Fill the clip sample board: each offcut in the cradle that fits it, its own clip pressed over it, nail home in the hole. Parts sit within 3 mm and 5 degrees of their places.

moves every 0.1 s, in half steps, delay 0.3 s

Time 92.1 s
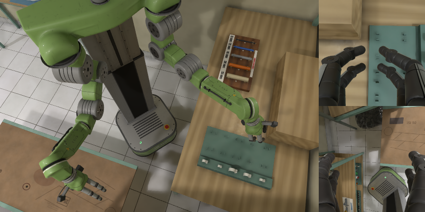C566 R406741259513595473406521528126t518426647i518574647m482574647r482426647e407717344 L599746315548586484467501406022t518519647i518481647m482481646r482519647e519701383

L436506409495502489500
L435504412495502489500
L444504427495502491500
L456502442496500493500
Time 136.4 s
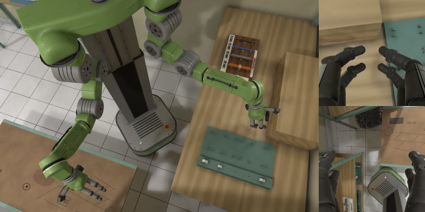C566 R406741259513595473406521528126t518426647i518574647m482574647r482426647e407715345 L607747333543587477453500412022t518519647i518480647m482481647r482520647e519706392

L484504460497470491500
L488502470499478493500
L492500486499488496500
hold
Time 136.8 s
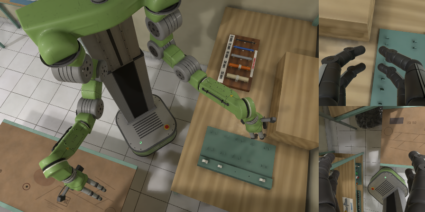C566 R406741259513595473406521528126t518426647i518574647m482574647r482426647e407715345 L603749321554584490481500402022t518519647i518480647m482481647r482520647e518706385

hold
hold
hold
hold
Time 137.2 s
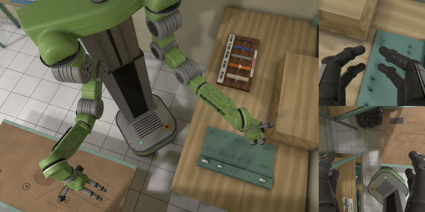C566 R406741259513595473406521528126t518426647i518574647m482574647r482426647e407715345 L602749317558582495491500400022t518519647i518480647m482481647r482520647e518705381

L501500501
hold
hold
hold
B497497496
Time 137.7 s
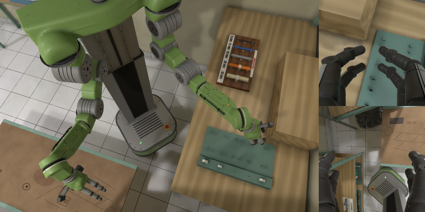C566 R406741259513595473406521528126t518426647i518574647m482574647r482426647e407715345 L602749317558582495491500400022t518519647i518480647m482481647r482520647e518706381

B490489483
L497498503 B478478464
B468468448
B461462439
B460460438
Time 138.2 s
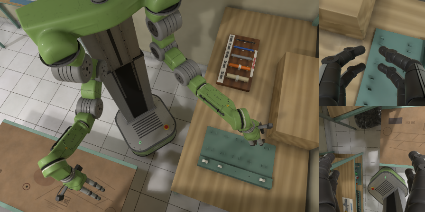C566 R402741260512596473407520530126t518426647i518574647m482574647r482426647e404715346 L600750315557582494489500401022t518519647i518480647m482481647r482520647e516706380

B464464444
B473473457
B485485475
hold
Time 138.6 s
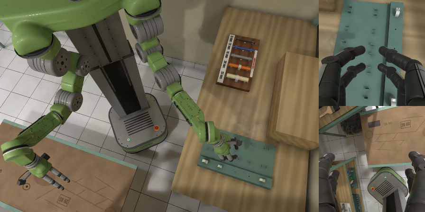C566 R364742272509595472412521543126t518426647i518574647m482574647r482426647e376715358 L567749299556582486475500403022t518519647i518480647m482481647r482520647e491706375

hold
hold
hold
hold
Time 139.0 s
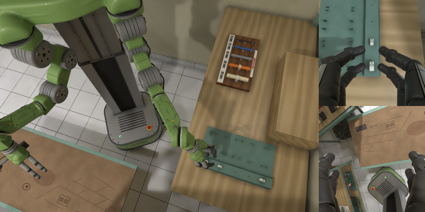C566 R337741285507595470417522551126t518426647i518574647m482574647r482426647e362715367 L542749290555581480465500406022t518519647i518480647m482481647r482520647e479706373

hold
hold
hold
hold
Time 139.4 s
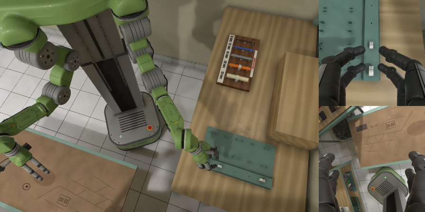C566 R339741284506595471417521552126t518426647i518574647m482574647r482426647e362715366 L544750289554582480465500406022t518519647i518480647m482481647r482520647e479706373

hold
L503520500
L504540502500498500500
L503554503
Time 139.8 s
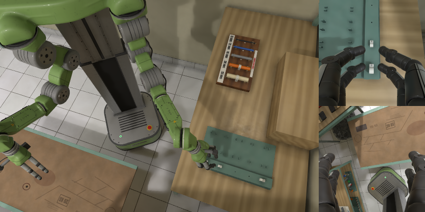C566 R338741284506595471417521551126t518426647i518574647m482574647r482426647e362715366 L543750289554582480465500406022t518519647i518480647m482481647r482520647e479706373

L503554500
L501546501
L501528501
L500510503
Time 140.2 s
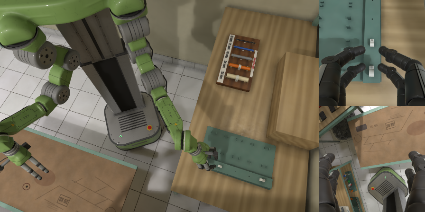C566 R338741284506595471417521551126t518426647i518574647m482574647r482426647e362715366 L544756289554582481466500406022t518519647i518480647m482481647r482520647e479708372

hold
hold
hold
L499500501
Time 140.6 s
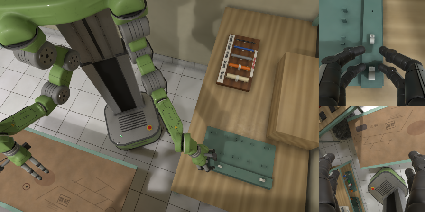C566 R338741284506595471417521551126t518426647i518574647m482574647r482426647e362715366 L544763289554582481466500406022t518519647i518480647m482481647r482520647e479710372

hold
L499498501
hold
hold
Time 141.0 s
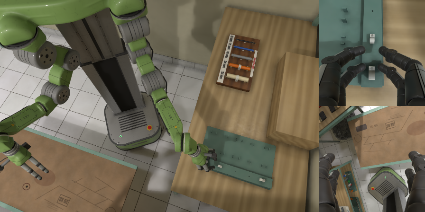C566 R338741284506595471417521552126t518426647i518574647m482574647r482426647e362715366 L544763289554582481466500406022t518519647i518480647m482481647r482520647e479710372

hold
L497500503t500494500i500505500m500505500r500495500
L496500504
Lt500494500i500505500m500505500r500495500
Lt500494500i500505500m500505500r500495500
Lt500494500i500505500m500505500r500495500
L500498503t500494500i500505500m500505500r500495500
